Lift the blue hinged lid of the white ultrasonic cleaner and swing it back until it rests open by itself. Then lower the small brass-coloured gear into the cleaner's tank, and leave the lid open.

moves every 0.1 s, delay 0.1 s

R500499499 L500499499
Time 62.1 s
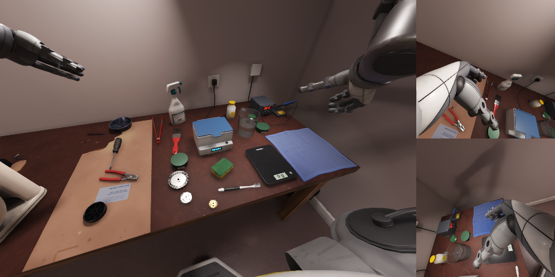C542 R580542349476560576593537500104t509490633i525612635m507613635r489613631e632494257 L407526358568562538565472430104t509510633i525388635m507387635r489387631e355550266

R500498499 L500498499
R501494498e500496502 L500495499e500496501
R501489498e500490502 L500490498e500491500
R501484498e500484503 L500484498e500485500
R500481498e500480503 L500480498e500481501
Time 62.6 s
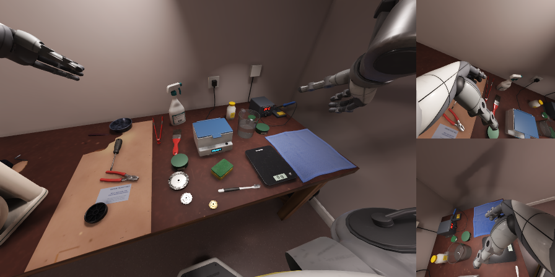C542 R580541349476561576593537500104t509490633i525612635m507613635r489613631e632495256 L407526358568562538565472429104t509510633i525388635m507387635r489387631e355551266

R500476499e500479503 L500476499e501478502
R500472499e500478502 L500472499e501475503
R500472499e500478502 L500472499e501475503
R501476498e500478502 L500475498e501477502
R501477498e500478502 L500476498e501478501
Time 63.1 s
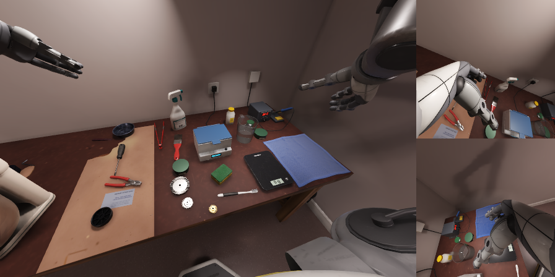C542 R580540349476560576593537500104t509490633i525612635m507613635r489613631e632495256 L407524358568563538565472430104t509510633i525388635m507387635r489387631e355550267

R500478499e500478503 L500478499e500479501
R500477499e500479503 L500478499e500479501
R500479499e501480503 L500479499e500480501
R500479498e501480503 L500478498e500480501
R500478498e500479503 L501478498e501479501
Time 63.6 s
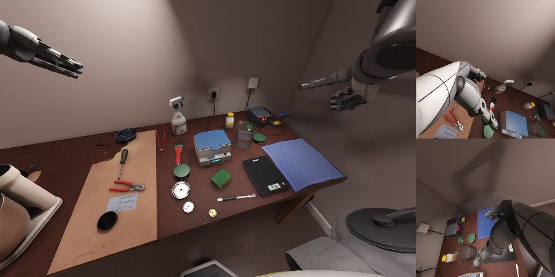C542 R580540349476560576593537500104t509490633i525612635m507613635r489613631e632495256 L407524358568563538565472430104t509510633i525388635m507387635r489387631e355550267

R500477498e500479503 L501478498e500479501
R501478498e500479503 L500478498e500480501
R501478499e501479503 L499478499e501479501
R500479499e500478503 L500478499e500479501
R500478499e500479503 L500477499e500479501
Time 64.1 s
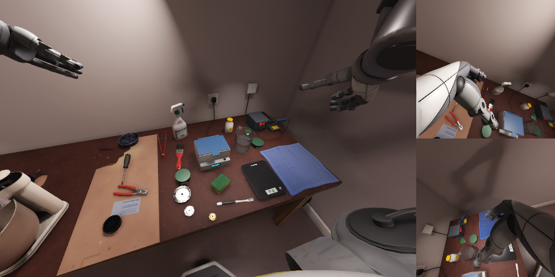C542 R581540349476560576593537500104t509490633i525612635m507613635r489613631e632495256 L407524358568563538565472430104t509510633i525388635m507387635r489387631e355550267

R500479498e500480503 L500479498e500480501
R501478498e501480503 L500478498e501480501
R500478498e501479503 L500478498e500480501
R500477498e500478503 L500477499e501479501
R500478498e500479503 L500478499e500479501
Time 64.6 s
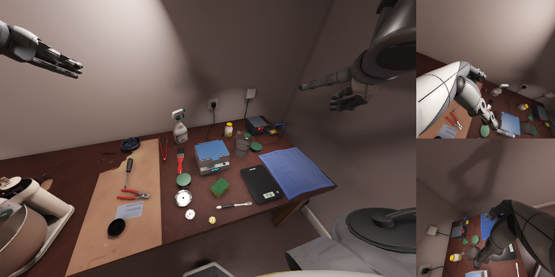C542 R580540349476560576593537500104t509490633i525612635m507613635r489613631e632495256 L407524358568562538565472429104t509510633i525388635m507387635r489387631e355550267

R501479499e500479503 L500478499e500479501
R501479499e500479503 L500478498e500480501
R501478498e500479503 L500478498e500480501
R500480498e501479504 L501481498e500481500
R500484498e501480505 L500485498e500484499
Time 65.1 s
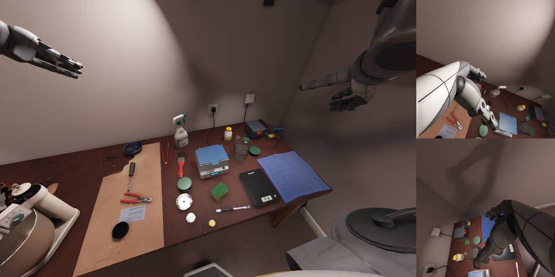C542 R581540349476561576593537500104t509490633i525612635m507613635r489613631e632495256 L407524358568562538565472429104t509510633i525388635m507387635r489387631e355550266

R500490499e501486505 L500490498e500489500
R500495499 L500495499
hold
R501498498
R501498498
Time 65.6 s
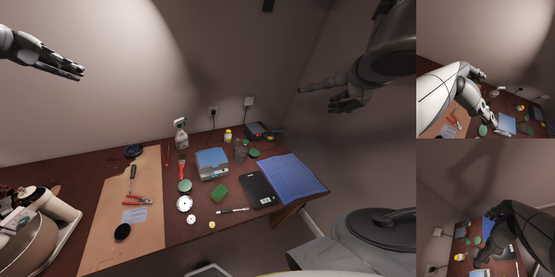C542 R580542349476561576593537500104t509490633i525612635m507613635r489613631e632494257 L407526358568563538565472430104t509510633i525388635m507387635r489387631e355550266

hold
hold
Ri499500500m500495500r500499500
Ri496500500m499469495r499481501
Ri494500500m499443473r499449488
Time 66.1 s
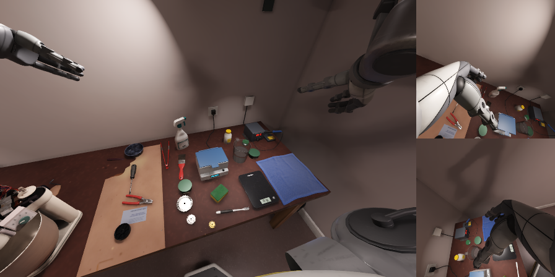C542 R580542349476560576593537500104t509490633i524612635m506608635r489612631e632494256 L407526358568562538565472430104t509510633i525388635m507387635r489387631e355550266

Ri493500499m500446455r500435456
Rm500471454r501455447
Rm501491477r502484460
Ri499504499
Rm500499496r501499493
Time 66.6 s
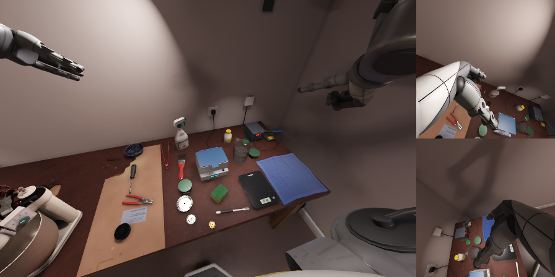C542 R580542349476561576593537500072t509490633i517608636m506547585r489543577e632494256 L407526358568562538565472429104t509510633i525388635m507387635r489387631e355550266

Rm500500495r500501495
R500500499500500501500
R497502502500499503500
R492506506501499506500
R487510511501498510500
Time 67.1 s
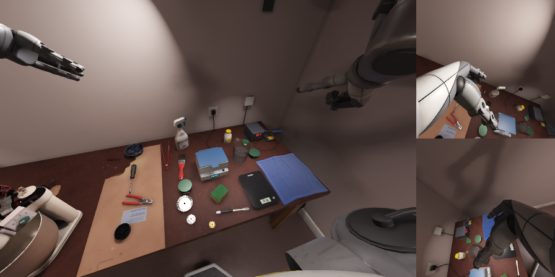C542 R579542350474560576592539501074t509490633i516612634m506547580r489543571e632494257 L407526358568562538565472429104t509510633i525388635m507387635r489387631e355550266

R483514516500498514500e507512523
R478517519500498519500e508516526
R473521521499498523500e510521530
R469523523499498526500e511528535
R465526524498499530500e510533538
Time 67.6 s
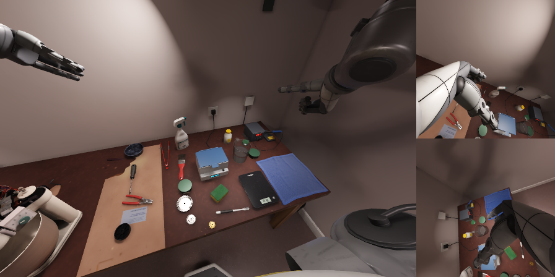C542 R568551360455549575576565503074t509490633i516612634m506547580r489543571e636501268 L407526358568563538565472430104t509510633i525388635m507387635r489387631e355550266

R460528524496500534500
R457529524494502537500
R455530524493504540500
R455531524491506543500
R455532522488507545500
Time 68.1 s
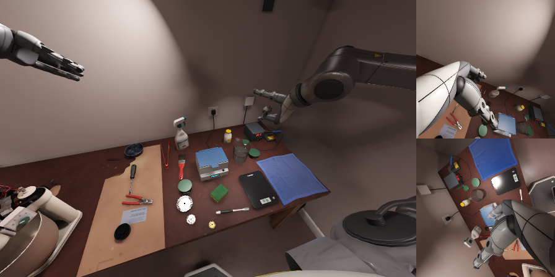C542 R546565373436521574523597493074t509490633i516612634m506547580r489543571e640522288 L407526358568563538565472430104t509510633i525388635m507387635r489387631e355550266

R456533521485509546500
R457534519483511547500
R460536518480512548500
R463538516479514549500
R466540513477515549500
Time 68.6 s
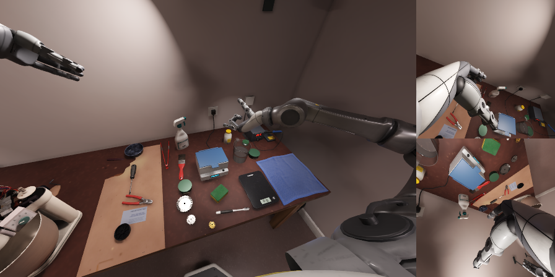C542 R525581384446494584443576469074t509490633i516612634m506547580r489543571e637557303 L407526358568563538565472430104t509510633i525388635m507387635r489387631e355550265

R469542510476516548500e472585503
R472545507474516547500e467582496
R475545504475517546500e463579490
R479546503475518546500e458577482
R486545503476519544500e455572476
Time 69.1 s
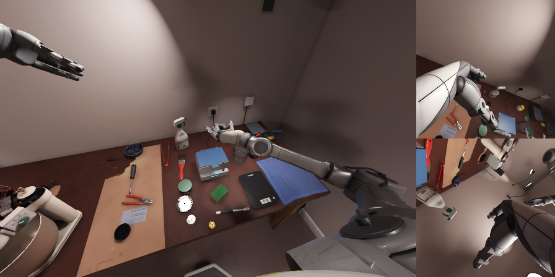C542 R512604390476503597403494476074t509490633i516612634m506547580r489543571e623597304 L407526357568563538565472430104t509510633i525388635m507387635r489387631e355550265

R491543501477519543500e454564472
R496543499478520540500e454557470
R499544497480521538500e453550468
R501545494482521536500e453543466
R501544489483520533500e454536466
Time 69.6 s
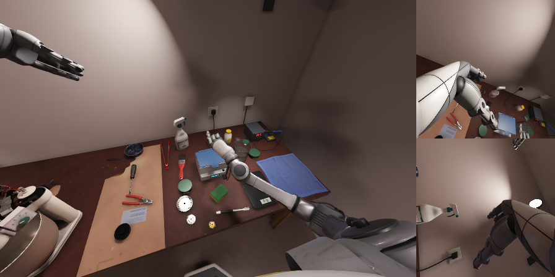C542 R510628391497533594432430522074t509490633i516612634m506547580r489543571e602628289 L407526358568562538565472430104t509510633i525388635m507387635r489387631e355550266

R501542486485519529500e457530467
R501539484487518526500e459525470
R501535484489517522500e462519473
R500531484490515519500e466515476
R500526485491513516500e471511480
